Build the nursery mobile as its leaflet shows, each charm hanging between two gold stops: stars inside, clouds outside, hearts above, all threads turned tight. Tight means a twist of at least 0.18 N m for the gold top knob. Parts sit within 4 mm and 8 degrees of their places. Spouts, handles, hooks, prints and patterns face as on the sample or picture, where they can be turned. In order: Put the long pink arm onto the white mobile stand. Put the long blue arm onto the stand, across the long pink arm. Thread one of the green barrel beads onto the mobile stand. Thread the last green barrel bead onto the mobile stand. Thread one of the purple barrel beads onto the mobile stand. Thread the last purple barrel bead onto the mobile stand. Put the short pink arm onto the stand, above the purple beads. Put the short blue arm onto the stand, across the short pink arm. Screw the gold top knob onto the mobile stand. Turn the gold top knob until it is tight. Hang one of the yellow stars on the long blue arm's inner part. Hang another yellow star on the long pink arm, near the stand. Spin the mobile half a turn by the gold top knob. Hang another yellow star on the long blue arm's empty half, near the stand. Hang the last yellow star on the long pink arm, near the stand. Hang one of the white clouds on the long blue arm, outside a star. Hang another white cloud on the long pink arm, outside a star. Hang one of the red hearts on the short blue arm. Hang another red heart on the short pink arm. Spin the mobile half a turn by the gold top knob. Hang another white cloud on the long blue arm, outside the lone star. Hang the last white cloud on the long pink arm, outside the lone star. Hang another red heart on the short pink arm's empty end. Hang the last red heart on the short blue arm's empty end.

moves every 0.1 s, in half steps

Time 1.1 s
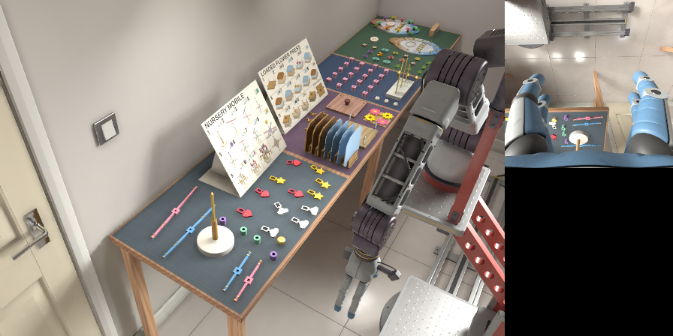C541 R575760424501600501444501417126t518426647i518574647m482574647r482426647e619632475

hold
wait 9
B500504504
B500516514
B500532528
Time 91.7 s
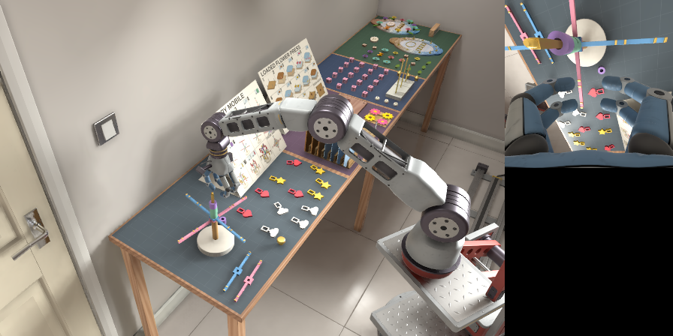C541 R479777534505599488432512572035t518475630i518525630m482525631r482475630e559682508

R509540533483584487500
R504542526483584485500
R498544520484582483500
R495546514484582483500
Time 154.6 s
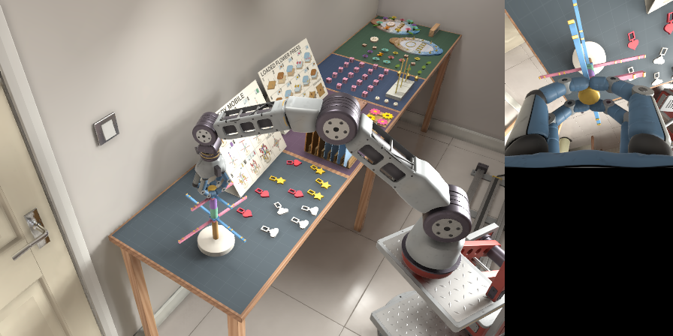C541 R473762517500600500583500556000t519493629i518508629m482506629r482494630e561673494

R500514500500594500500
R500514500498568498500
R500514500498538498500
hold
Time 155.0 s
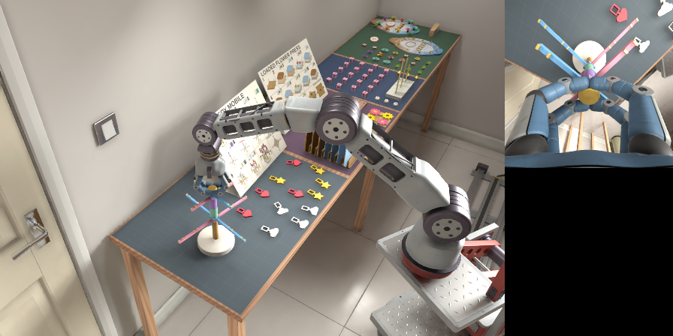C541 R473762517500600500600500499000t519493629i518508629m482506629r482494630e561673494

hold
R500500500500500500500
hold
hold
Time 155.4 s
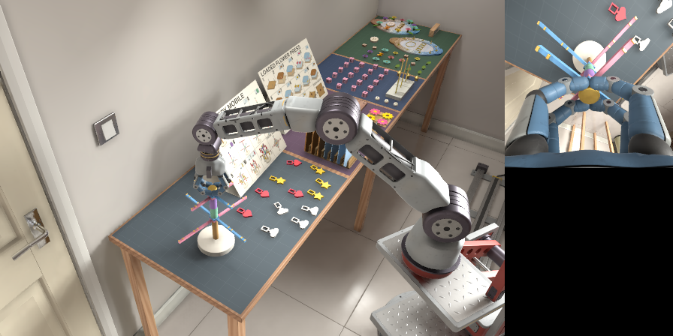C541 R473762517500600500600500498000t519493629i518508630m482506630r482494630e561673494

hold
hold
R500500500
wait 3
Ri500492495m500490494r500509494
Rt500500499i500497498m500497497r500502497
Rt500493501i500505500m500507500r500492500
Rt500489502i500510501m500513501r500487501
Rt500489501i500510501m500513501r500487501
Ri500509501m500510501
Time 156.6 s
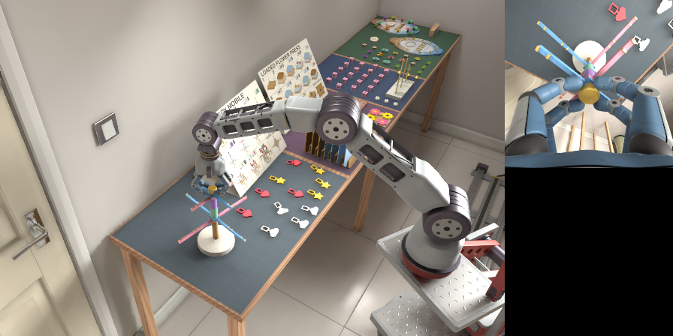C541 R473762517500600500600500498017t519483631i518516630m482517631r482483631e561673494

Rt500498499i500503500m500503500r500497500
Rr500501500
R500502500500494500500t500501500i500499500m500498500r500501500
R500506500500472500500
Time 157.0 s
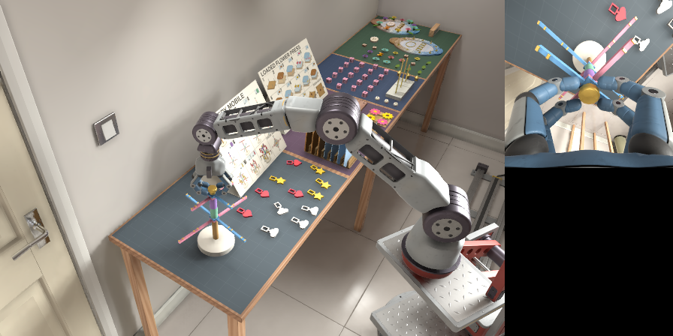C541 R473762517500600500600500499022t519481630i518519630m482520631r482481631e561673494

R500506500502446500500m500499500
R502498500502414500500
R502490500500392500500
R500492500500382498500
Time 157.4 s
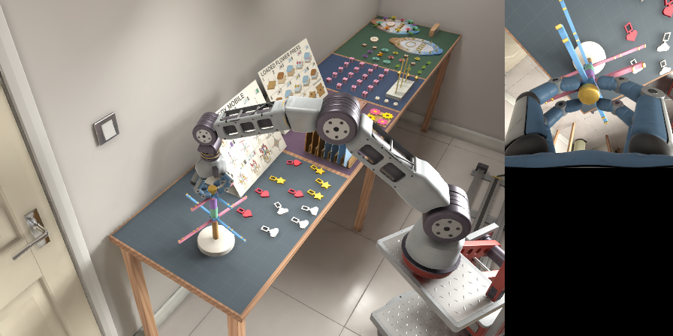C541 R473761517500600500586500550021t519481630i518519630m482519631r482481631e561673494

R500498500500382498500
R500500498500382500500
R500498500500382500500
R500500500500380500500
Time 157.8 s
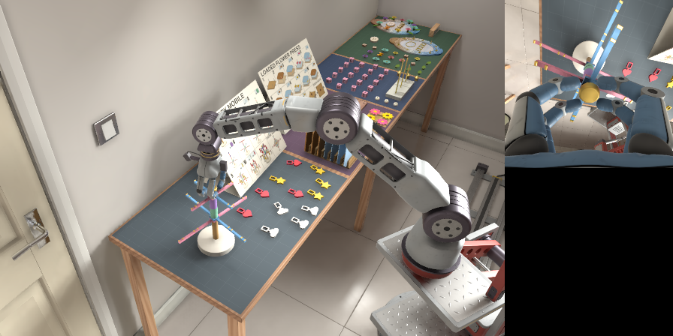C541 R473761517501600500522500598021t519481630i518519630m482519631r482481631e561673494

R500502500500380500500
R500500500500380500500
R500500500500382500500
R500500500500382500500
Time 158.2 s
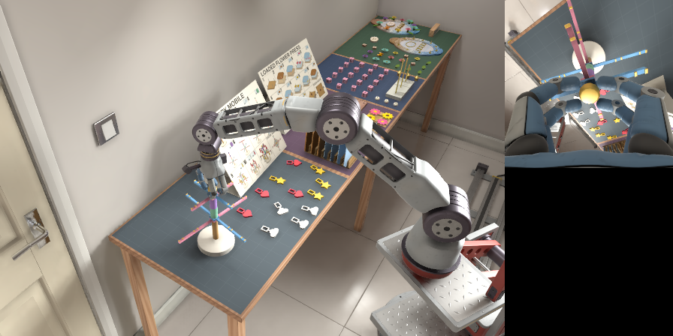C541 R473761517501600500442500582021t519481630i518519630m482519631r482481631e561673494

R500500500500382500500
R500500500500380500500
R500500500500380500500
R500500500500380500500
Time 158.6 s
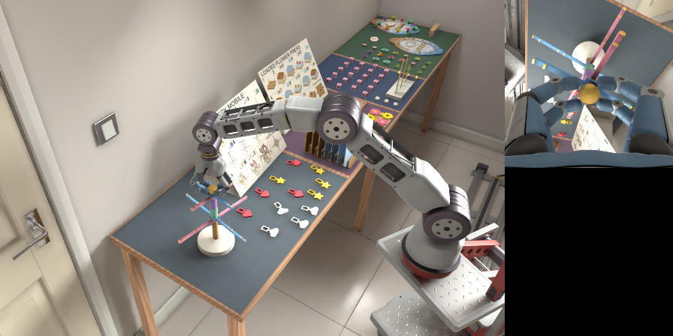C541 R473761517500600500403500523021t519481630i518519630m482519631r482481631e561673494

R500500500500382500500
R500500500502382500500
R500500500502380500500
R500500500500380498500
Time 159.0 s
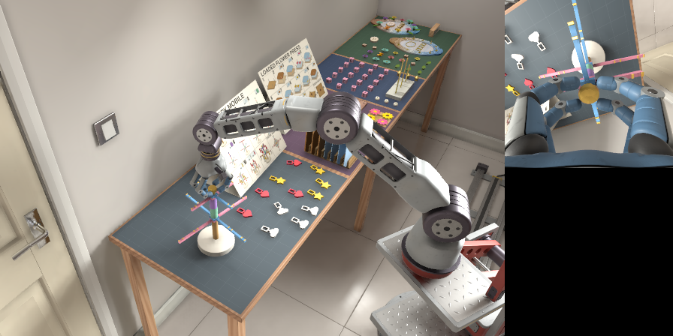C541 R473761517500600500424500435021t519481630i518519630m482519631r482481631e561672494

R500500500500380498500
R500500500500382500500
R500500500500382500500
R500500500500382500500
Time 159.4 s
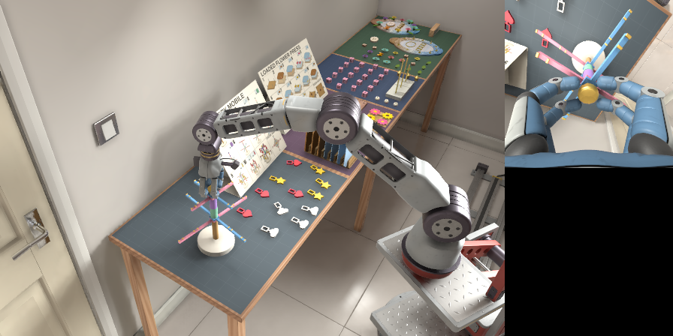C541 R473761517501600500496500400021t519481630i518519630m482519631r482481631e561673494

R500500500500380500500
R500498500500380500500
R498502500502388500500
R500500500502408500500
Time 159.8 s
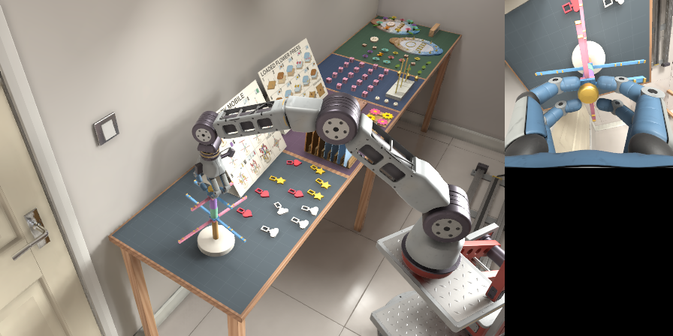C541 R473761517501600500570499429021t519481630i518519630m482519631r482481631e561673494

R500500500500434500500
R500500500500466500500
hold
hold
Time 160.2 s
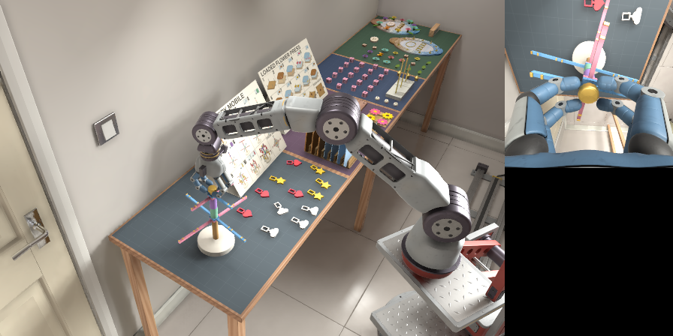C541 R473761517501600500588499453021t519481630i518519630m482519631r482481631e561673494

hold
Rm500499500r500501500
Rt500504500i500496500m500496500r500504500
Ri500495500m500495500r500505500
Rt500504500i500495500m500495500r500505500
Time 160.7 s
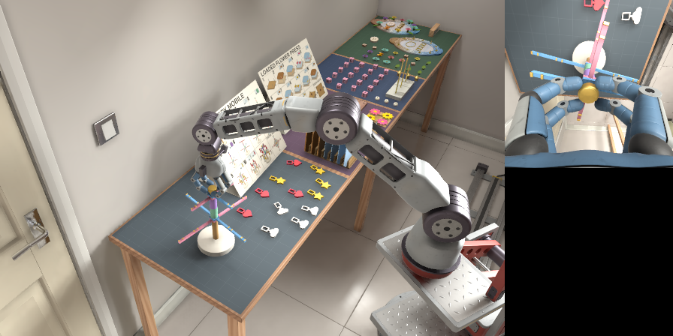C541 R473761517501600500588499453014t519485630i518515631m482515631r482485631e561673494

Rt500503500i500495500m500495500r500505500
Rt500503500i500495500m500495500r500505500
Rt500503500i500495500m500495500r500505500
Rt500503500i500495500m500495500r500505500
